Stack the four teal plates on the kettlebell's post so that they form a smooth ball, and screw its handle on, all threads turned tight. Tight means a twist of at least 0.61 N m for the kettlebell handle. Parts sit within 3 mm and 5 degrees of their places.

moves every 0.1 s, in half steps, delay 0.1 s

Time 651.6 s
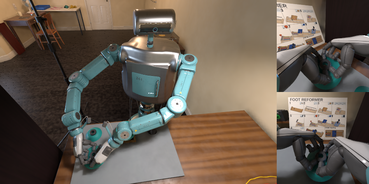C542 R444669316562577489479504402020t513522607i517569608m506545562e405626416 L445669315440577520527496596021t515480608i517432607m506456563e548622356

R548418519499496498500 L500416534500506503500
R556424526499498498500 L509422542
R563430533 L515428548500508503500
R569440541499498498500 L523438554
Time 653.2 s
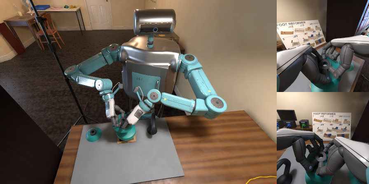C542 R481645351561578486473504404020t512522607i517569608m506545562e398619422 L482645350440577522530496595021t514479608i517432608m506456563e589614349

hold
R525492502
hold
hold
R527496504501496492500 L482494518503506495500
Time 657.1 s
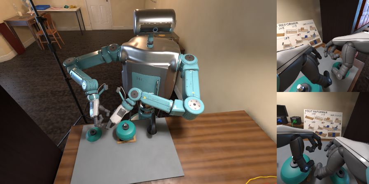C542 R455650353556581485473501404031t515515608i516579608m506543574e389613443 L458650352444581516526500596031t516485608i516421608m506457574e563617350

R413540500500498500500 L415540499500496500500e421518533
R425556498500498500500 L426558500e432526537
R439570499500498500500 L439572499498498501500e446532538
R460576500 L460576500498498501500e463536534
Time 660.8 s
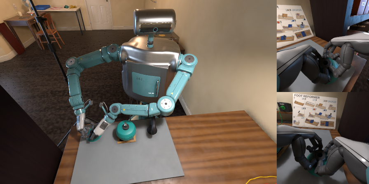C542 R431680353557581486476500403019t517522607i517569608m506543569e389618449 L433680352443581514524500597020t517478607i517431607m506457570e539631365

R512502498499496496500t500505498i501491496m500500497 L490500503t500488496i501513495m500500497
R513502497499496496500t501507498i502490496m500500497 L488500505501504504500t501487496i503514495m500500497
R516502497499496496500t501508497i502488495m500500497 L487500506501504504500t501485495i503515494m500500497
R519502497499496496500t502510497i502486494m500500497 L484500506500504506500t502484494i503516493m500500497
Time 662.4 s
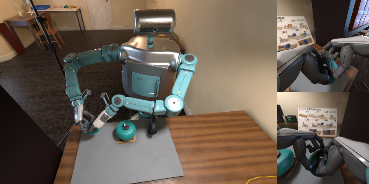C542 R437657352561578485477499403020t513523606i517571607m506545562e387611451 L438657352439577517527500596020t515478607i517431607m506456563e545622358

R595442498500498497500 L556440510e553472470
R605456500 L564454511e562478474
R611470500499498498500 L570468511501506502500
R613478501 L573476512500508503500
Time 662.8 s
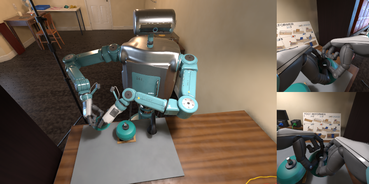C542 R450647352561578485476500403020t513523606i517570607m506545562e388611446 L451647352439578518528500596020t514478607i517431607m506456563e558616351

R615488499e526526425 L576486512
R615494499500498497500e532526420 L574490510500508500500
R608496500 L569492513
R598496501499496498500 L559494513e561490501
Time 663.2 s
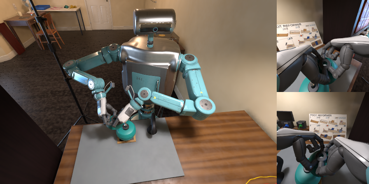C542 R471645352561578484474500403020t513522606i517570607m506545562e392615433 L472645352440578519530500595020t514478607i517431607m506456563e577616349

R578496502 L540494513
R561496501 L522494513
R543496501 L503494513
hold
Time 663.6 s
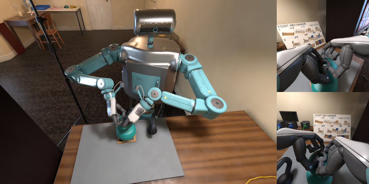C542 R482645352561578483474500403020t513522606i517570607m506545562e398619424 L483645352440578519530500595020t514478607i517431607m506456563e590615349

R523496502
hold
hold
R524502501505496493500 L483500511504506499500
R524510501509496492500 L485508513509506495500
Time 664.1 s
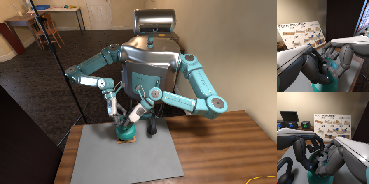C542 R483645352561578484474500403020t513522606i517570607m506545562e398620423 L483645352440578520530499595020t514478607i517431607m506456563e591615350

R524516501508494494500 L483514511507504496500
R523520502 L482518513
R523522502 L483520514
R523522502 L482522513
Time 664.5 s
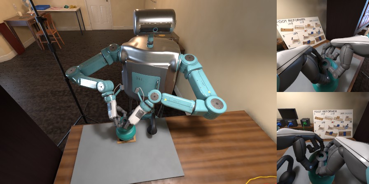C542 R483649353563576487474506404020t513522606i517570607m506545562e398621423 L483649352443578523530494595020t514478607i517431607m506456563e590616350

R521526500 L483524511
R521530500 L483528511
R521530500e510514494 L482528513
R521526500e509512492 L482524513
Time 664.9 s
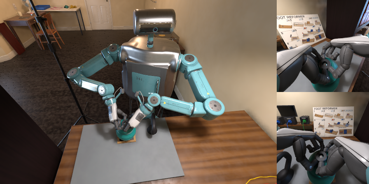C542 R483656353563576488474506404020t513522606i517570607m506545562e399625425 L483656352443578523530494595020t514478607i517431607m506456563e591620351

R521518500 L483518511
R521512500 L483512511
R521502500
R521502500
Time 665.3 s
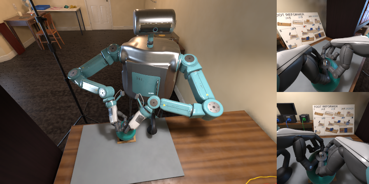C542 R483659353563576487474505404020t514522606i517570607m506545562e399626426 L483660352442578523530494595020t514478607i517431607m506456563e591623352

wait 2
R513500502497500505500t502507498i501492498 L492500509494502500500t502492497i502509497e489496496
R505500506495502512500t499500500i500499500 L501500507490498498500t500499500i500501500
R498500507496504514500t500499500i500501500 L505500503492498497500t500501500i500499500
R491500505498504510500t500498500i500502500 L510500499493498498500t499502500i500498499
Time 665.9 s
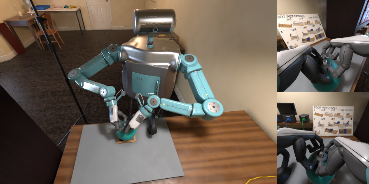C542 R483659353560578485473502404020t514522606i517570607m506545562e400627425 L484660353443579520530497595020t515478607i517430607m506456563e591622352

R491496502t500497500i500502499 L510496499496498498500t499503500i500498500
R494492502500500503500t497496500i499503499 L506492500t498504500i499497500
R496492501t500494502i499506501m500499504 L503486497t500506501i499493501m500501504
R493494501t501496501m500498507 L506484498m500500506
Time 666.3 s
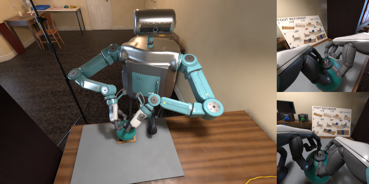C542 R481659354556581483471500404024t513519606i517573606m506545562e400626425 L485659353443581517528500596024t514481607i517428607m506456563e591622352

R487494503t503497501i499504501m500499508 L512478498496508498500t502502501m500500506
R484494506499500498500t502499500m500500507 L514472498493516495500t502500500m500500506
R482494507498500494500i500501500m500500505 L520468499488526492500m500500505
R480496507497500490500t501500500 L525470502484534490500m500500504
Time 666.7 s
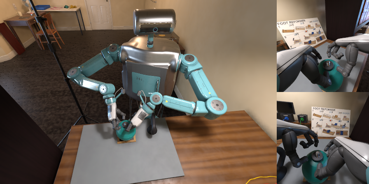C542 R479657354556581483472500404031t515515607i516578608m506543571e398625427 L487654352446582518534502594031t515485608i516422608m506456570e594618351

R480496507497500487500 L531478505484538490500i500499500e540448500
R480494507495500485500m500500501 L535484507485538489500
R480496507495500485500 L538488507485538489500m500500501
R480498507495500485500 L537494510485538489500
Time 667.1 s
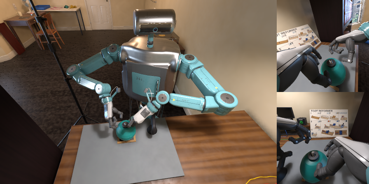C542 R475656356563575481471500404031t516515607i516578608m506543574e394624435 L494650353457588521557509581031t516485608i516421608m506456574e602608351

R480498507495502485500 L537498510485538489500
R478498508495502485500 L537498510482538489500
R478502508495500485500 L537500510482538489500
R478504508495500485500 L537500510485538489500
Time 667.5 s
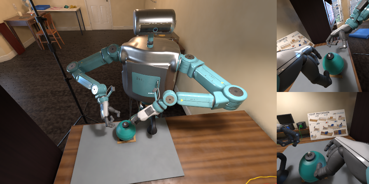C542 R471655357571567478471500404031t516515607i516579608m506543574e392623443 L503649355470593520578512561031t516485608i516421608m506456574e609601354

R480506507495500485500 L537500510485536489500
R481510506495500485500 L537500510484538487500
R484514506495502485500 L539502512484538487500
R487518506497502487500 L537502510482538489500e518478511
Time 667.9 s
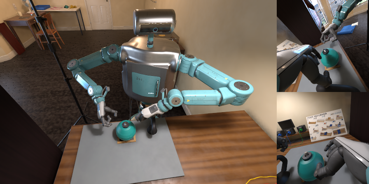C542 R467656359577560476471500404031t516515607i516579608m506543574e390622449 L510649357481597516591511540031t516485608i516421608m506456574e614596356

R490520503497500487500 L537502510482538489500
R494520502495500485500 L536504511485538489500
R496520501495500485500 L533508511485536489500
R498518501497500487500 L528510508487534490500
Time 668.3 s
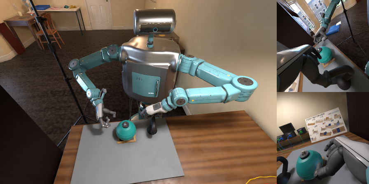C542 R465660360583549474470500405031t516515607i516579608m506543574e391624453 L520650360494600506599505508031t516485608i516421608m506456574e618593359

R498514501497502490500 L520510504491522492500
R498510501498502491500 L510510502
L504506502499502498500
R500500500499500498500
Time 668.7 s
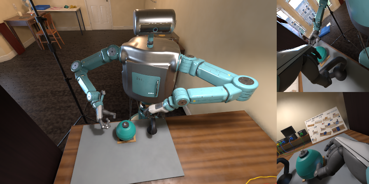C542 R464663360587542472470500405031t516515607i516579608m506543574e392628456 L524652361500600500600500492031t516485608i516421608m506456574e619593360

hold
hold
hold
Rt501496504i500507503m500501504
Rt501483511i500523506m499510522
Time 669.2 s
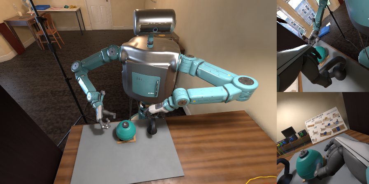C542 R464663360587541472470500405031t516515607i516579608m506543574e392628456 L525652361500600500600500492031t516485608i516421608m506456574e619593360

Rt501468510i503536503m497545540
Rt499458498i505542496m498578531
Rt497464489m499577511
Ri503515494m499549493
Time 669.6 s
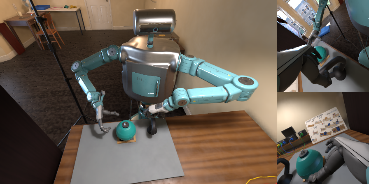C542 R464663360587541472470500405096t516477617i519621611m504599617e392628456 L525652361500600500600500492031t516485608i516421608m506456574e619593360

Rt499492493
Rt501498497i501502499
Rt500500499 L500502500
Rt500500499 L500512500
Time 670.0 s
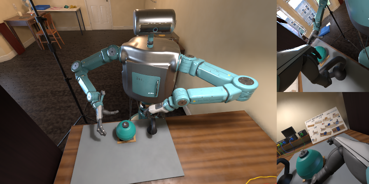C542 R464663360587541472470500405096t515464607i521630607m504630608e392628456 L525652361500600500600500492031t516485608i516421608m506456574e619593360

L500522500
L499528498
L500528500500502500500
L500522500
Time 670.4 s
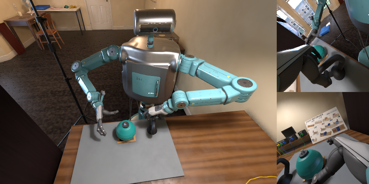C542 R464663360587541472470500405096t515464606i521630607m504630608e392628456 L524657361500600500600500491031t516485608i516421608m506456574e619595359

L500516500
hold
hold
hold
